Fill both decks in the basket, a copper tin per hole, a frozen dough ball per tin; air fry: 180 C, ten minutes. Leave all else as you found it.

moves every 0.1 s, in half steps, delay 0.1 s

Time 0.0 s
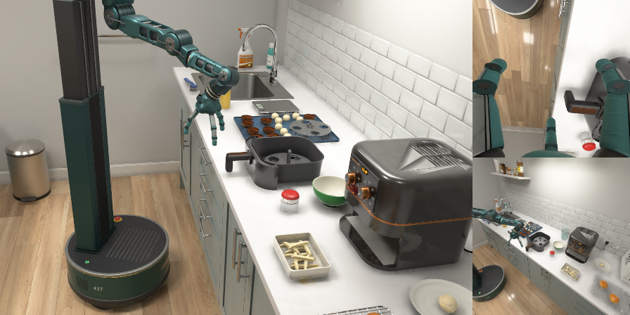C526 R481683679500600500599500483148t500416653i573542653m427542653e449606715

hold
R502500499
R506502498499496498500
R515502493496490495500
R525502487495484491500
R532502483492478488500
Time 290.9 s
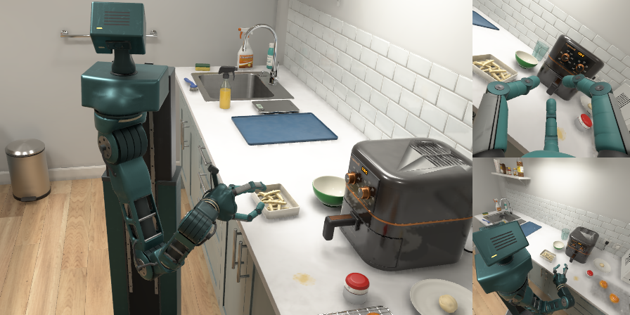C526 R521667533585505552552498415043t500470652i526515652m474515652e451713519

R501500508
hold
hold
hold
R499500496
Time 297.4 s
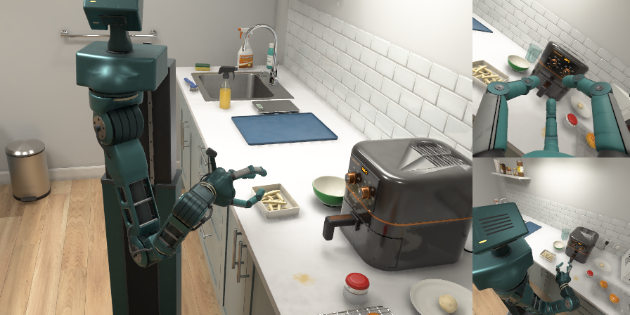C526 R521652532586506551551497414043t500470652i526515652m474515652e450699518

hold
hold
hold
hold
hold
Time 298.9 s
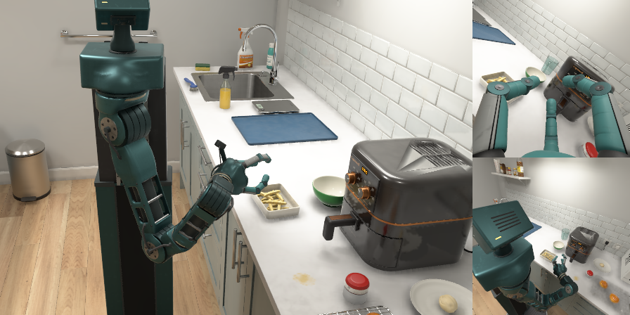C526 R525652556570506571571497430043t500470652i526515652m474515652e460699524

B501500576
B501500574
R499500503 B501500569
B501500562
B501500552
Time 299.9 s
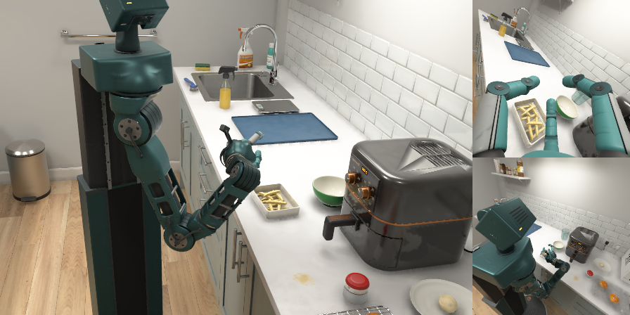C526 R520652588541506591591497459043t500470652i526515652m474515652e471699536

hold
hold
hold
hold
hold
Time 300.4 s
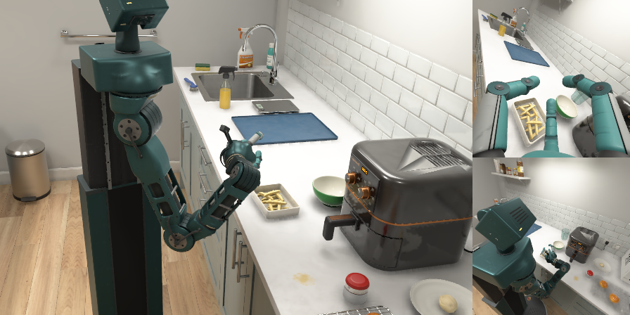C526 R520652588541506591591497459043t500470652i526515652m474515652e471699536

hold
hold
hold
hold
hold
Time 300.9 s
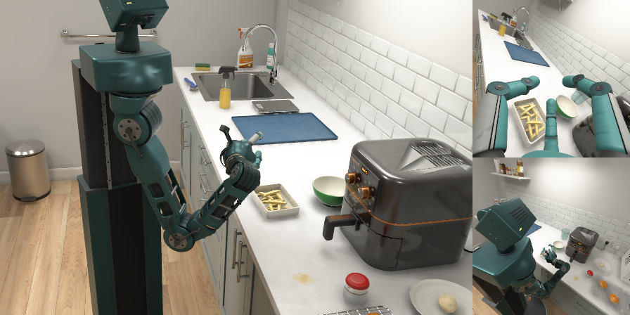C526 R520652588541506591591497459043t500470652i526515652m474515652e471699536

hold
hold
hold
hold
hold
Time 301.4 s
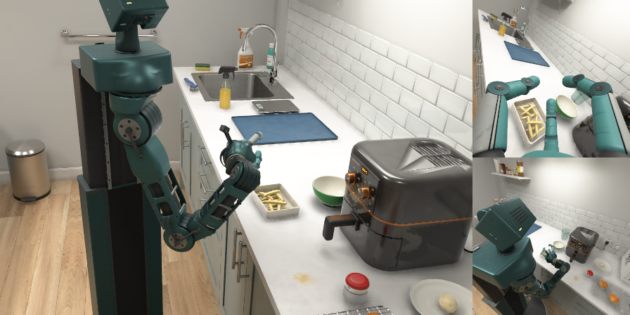C526 R520652588541506591591497459043t500470652i526515652m474515652e471699536

hold
hold
hold
hold
hold
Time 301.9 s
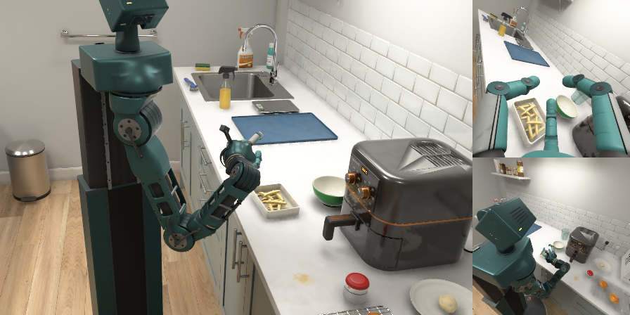C526 R520652588541506591591497459043t500470652i526515652m474515652e471699536

hold
hold
hold
hold
hold
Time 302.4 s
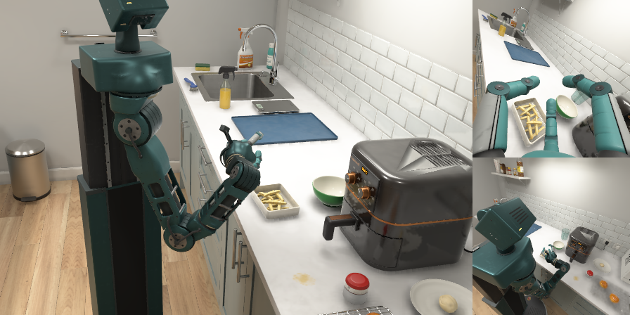C526 R520652588541506591591497459043t500470652i526515652m474515652e471699536

hold
hold
hold
hold
hold
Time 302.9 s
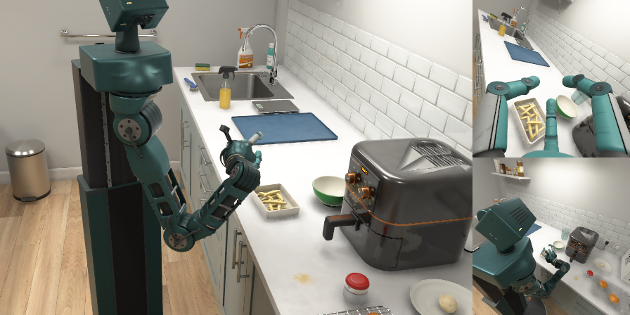C526 R520652588541506591591497459043t500470652i526515652m474515652e471699536

hold
hold
hold
hold
hold
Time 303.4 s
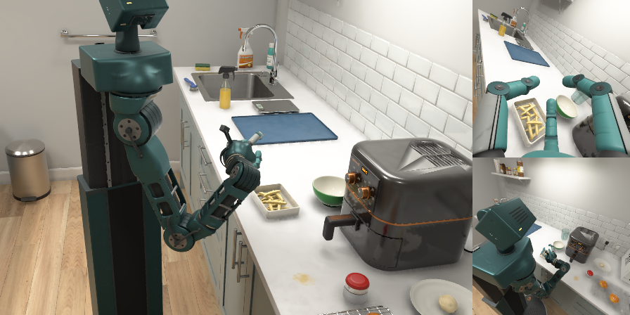C526 R520652588541506591591497459043t500470652i526515652m474515652e471699536

R506516525494500481500
R512532553485500461500
R513546576479500444500
R516554585476498434500
R517558587472492429500
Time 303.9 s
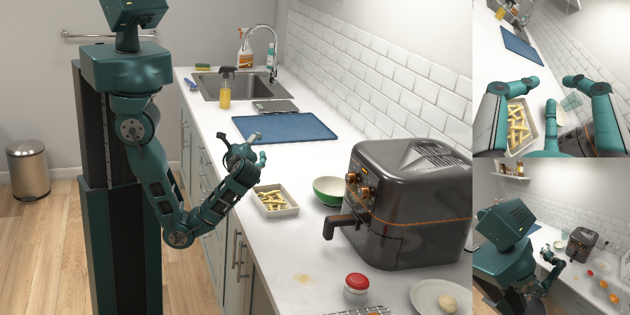C526 R523660602542502591583459462043t500470652i526515652m474515652e468700542

R517558581469486428500
R521556575470480430500
R524554570468478431500
R526550565467474433500
R527548561466472436500
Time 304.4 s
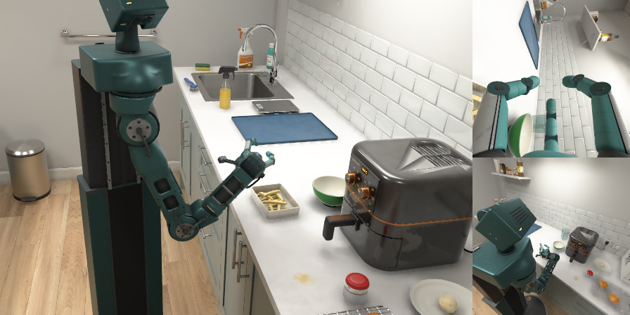C526 R528675622527505596543410493043t500470652i526515652m474515652e471698551

R525546555464470438500
R520542548461468439500
R518538540457466443500
R514536535456464445500
R513532532453464448500
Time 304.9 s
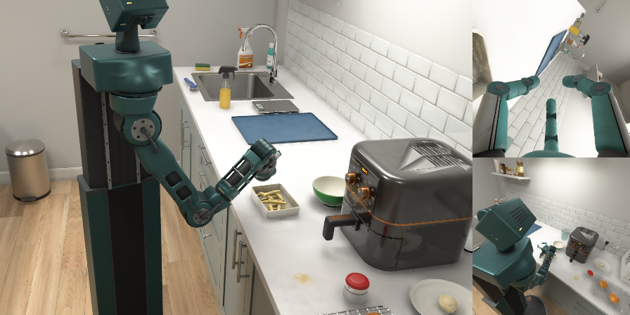C526 R533687634505531595487406532043t500470652i526515652m474515652e480692561

R511530528452464451500
R510526524449462454500
R509524520445462457500
R508522518443462462500
R506522517440462465500
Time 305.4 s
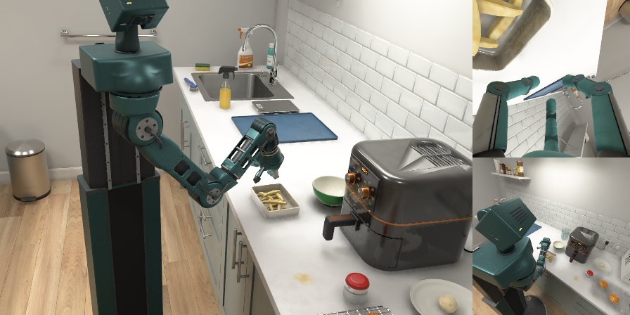C526 R536695640496572570439443555043t500470652i526515652m474515652e485683576

R506518517439460470500
R504516513439458474500
R503512509438458479500
R503506508439458482500
R500502506449464486500
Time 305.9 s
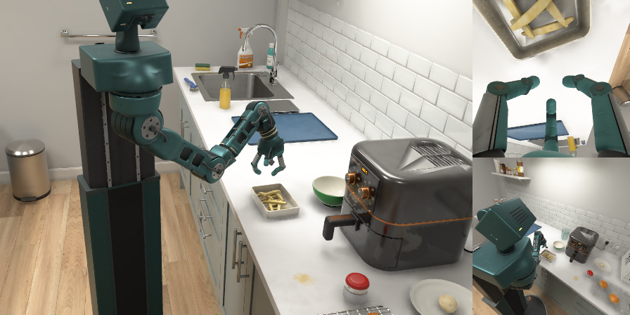C526 R537700642496597524413485547043t500470652i526515652m474515652e485673590

R499502503461474490500
R500500500479486494500
hold
hold
hold
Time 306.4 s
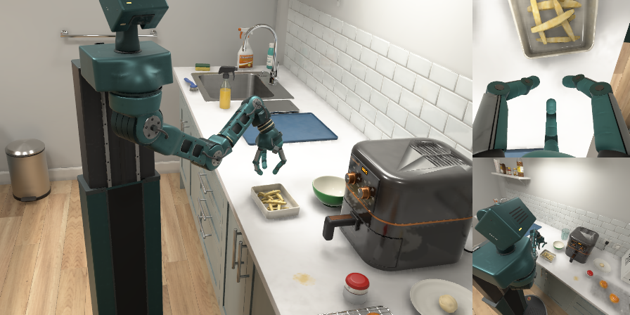C526 R537700642500600500406500533043t500470652i526515652m474515652e484667598

R498502501500500500500
hold
R500500500
hold
hold
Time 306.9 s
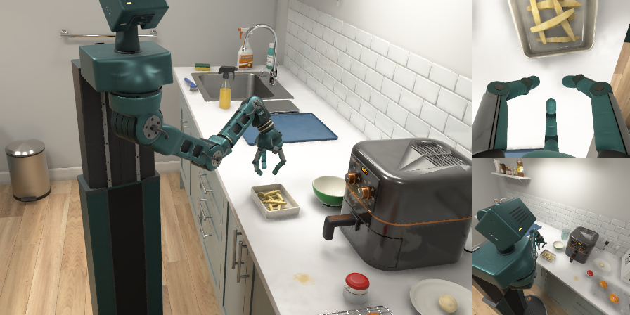C526 R537700642500600500406500533043t500470652i526515652m474515652e483667598

hold
hold
hold
hold
hold
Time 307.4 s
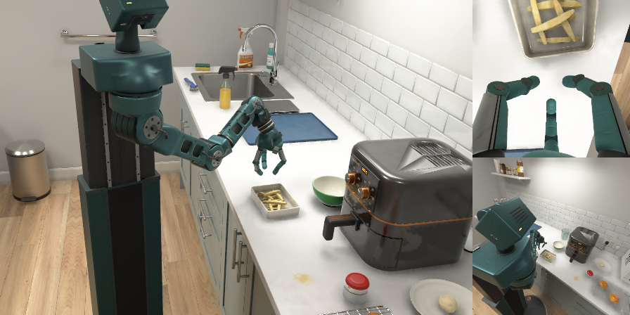C526 R537700642500600500406500533043t500470652i526515652m474515652e484667598

hold
hold
R498526501
R496550501
R495562497
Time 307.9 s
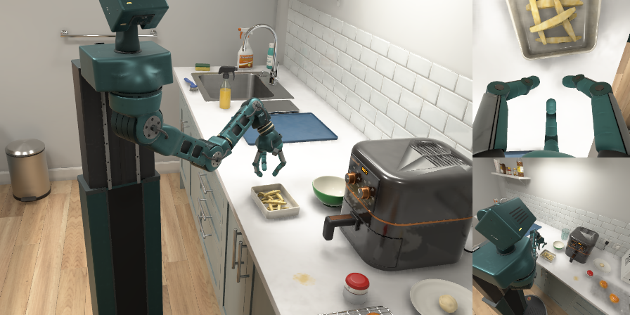C526 R537705642500600500406500533043t500470652i526515652m474515652e483669598

R496556493
R501536483
R504514475
R507502466
R507500458
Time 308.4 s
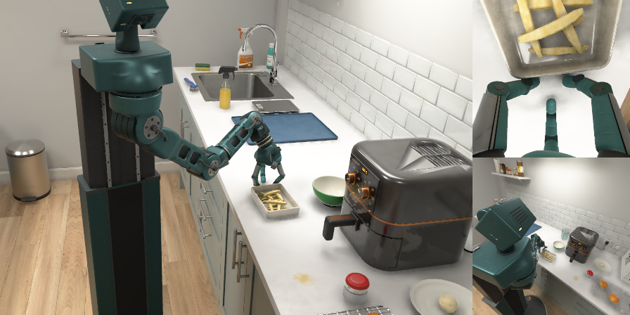C526 R537713637500600500406500533043t500470652i526515652m474515652e481674593

R509500446t500500501
R511500439
R512500435
R512500435
R514500434
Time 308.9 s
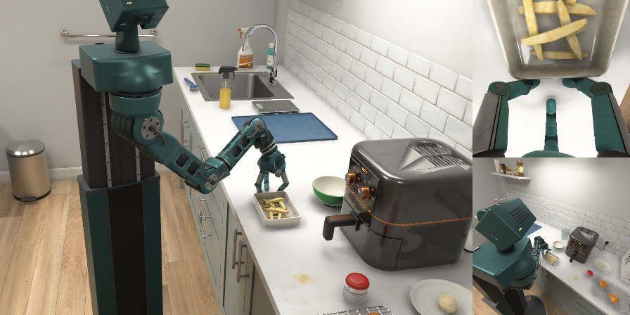C526 R540713621500600500406500533043t500470653i526515652m474515652e481682583

R514500434i501501500
R512500437
R512500437
R512500435
R512500435t500499500
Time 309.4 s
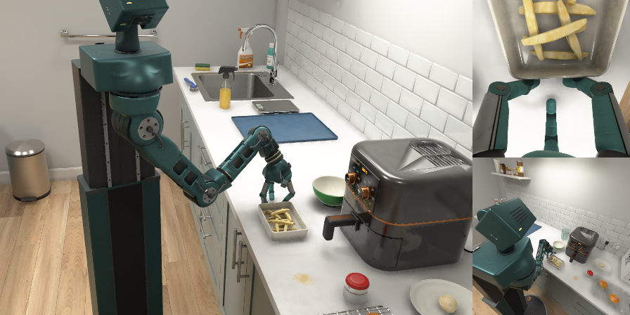C526 R543713604500600500406500533043t500470653i526515652m474515652e481687574

R512500435
R512500435
R512500437t500499499
R514500436
R514500436
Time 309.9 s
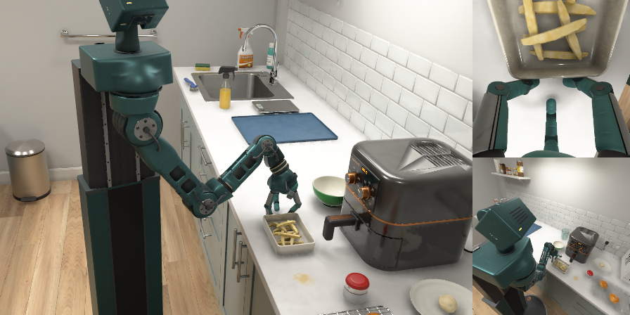C526 R546713587500600500406500533044t500469652i526515652m474515652e481690565

R512500435
R512500435i499499500m501499500
R512500435t500503499i495497498m505497498
R512500435t500507498i490494496m509495496
R512500437t500508498i490494496m510494496
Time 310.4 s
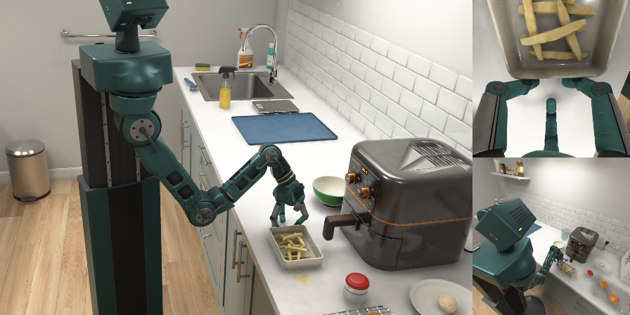C526 R550713570500600500406500533036t500472651i522513651m478513651e481692557

R510500448t500505499i494497498m505497498
R508500461t500501501i501500501m499500501
R505500477t500497501i505503502m495503502
R502496493t500497501m495503502
R497478509t500497501i505503502m496503502
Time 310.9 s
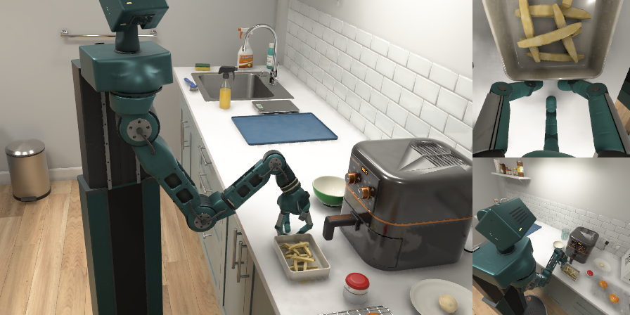C526 R551713561500600500406500533029t500475651i519511650m481511650e482693553

R496454518t500497501m497502501
R498440518t500496502i505503502m495503502
R498442511t500497501
R499462504m497502501
hold
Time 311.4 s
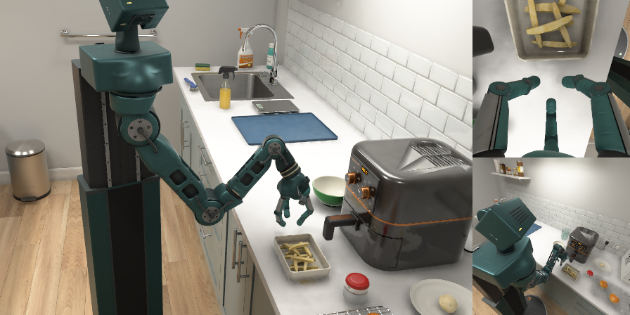C526 R551701565500600500406500533043t500470653i525515652m474515653e488689556

hold
hold
hold
hold
hold
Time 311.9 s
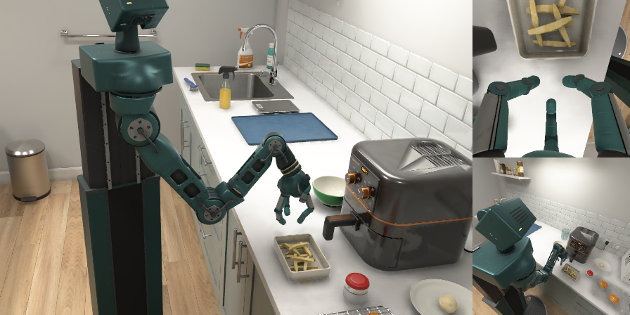C526 R551700565500600500406500533043t500470652i526515653m474515653e488688556

hold
hold
hold
hold
hold
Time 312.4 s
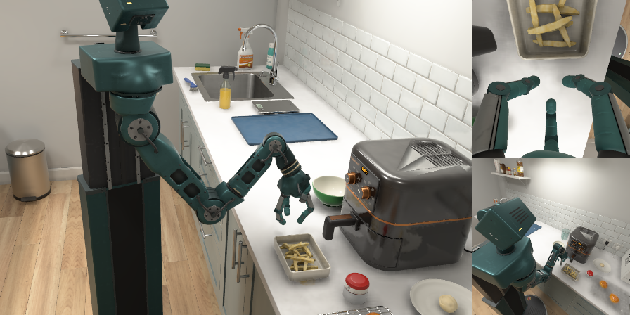C526 R551701565500600500406500533043t500470652i526515653m474515653e488688556

hold
hold
hold
hold
R504488473501506496500t500498500i502501500m499501500
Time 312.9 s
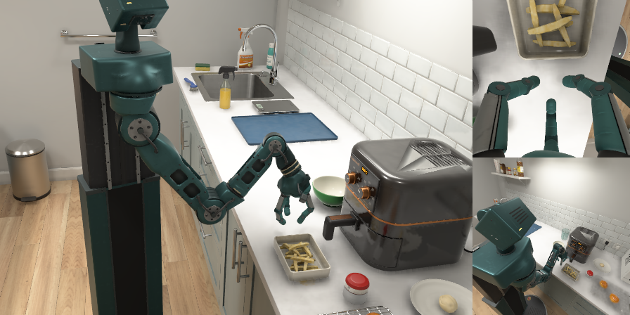C526 R551701565500600500406500533043t500470652i526515653m474515653e488688556

R510474442501512491500t500492500i507504500m494504500
R522468410501518491500t500487500i511507500m489506500
R537468390503520495500t500484500i515508500m485508500
R552474385505516503500t500488500
R563482386505512509500
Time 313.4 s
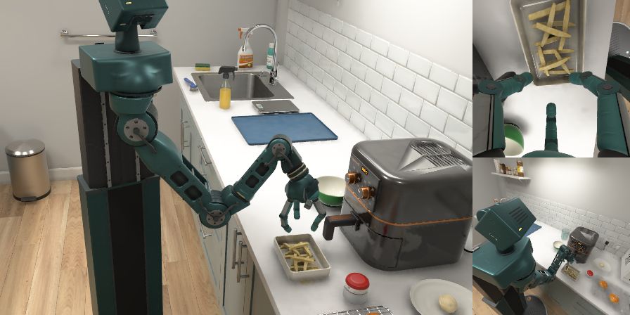C526 R558693542504600502411503546075t500454653i540523653m461523653e495685546

R567486387503510509500t500497500
R568488388501508508500
R571488392497506505500
R572490394494504502500
R572492395493504498500
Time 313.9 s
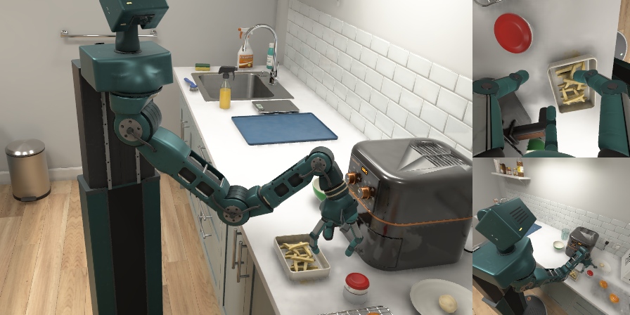C526 R575690515497600503415496552081t500451653i542524653m458524653e507672532

R568496401494506496500
R550510424
R530522452498502494500
R514520480
R505508496
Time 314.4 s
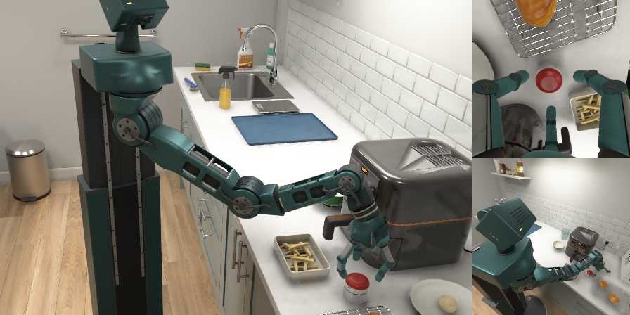C526 R588693495499600501417499555081t500451653i542524653m458524653e514659521

hold
hold
hold
hold
hold
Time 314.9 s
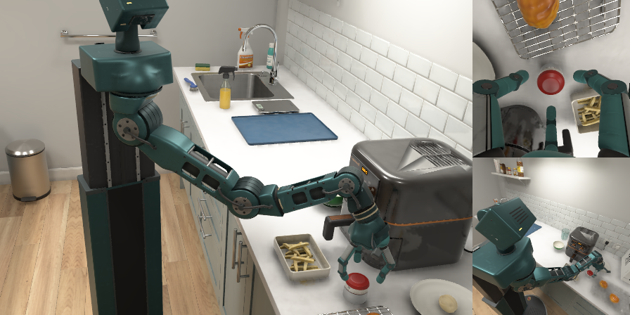C526 R588693495500600500416500555081t500451653i542524653m458524653e514659521

hold
hold
hold
hold
R500500500
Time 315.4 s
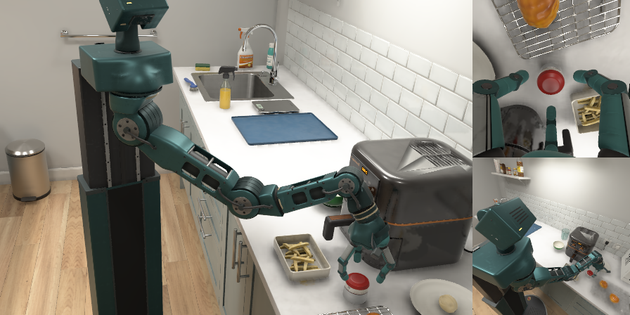C526 R588693495500600500416500555081t500451653i542524653m458524653e514659521

hold
hold
hold
hold
R501516508
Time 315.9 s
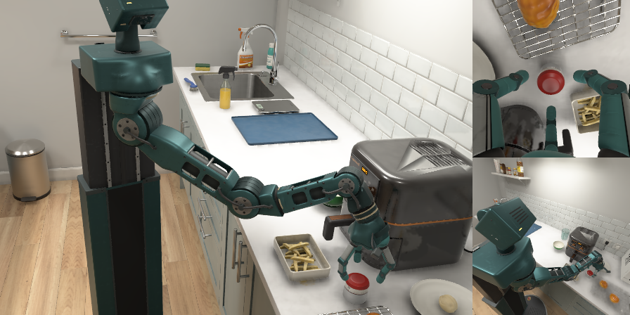C526 R588693495500600500416500555081t500451653i542524653m458524653e514659521

R501530515
R501538515
R501536510
R500536506
R501534502
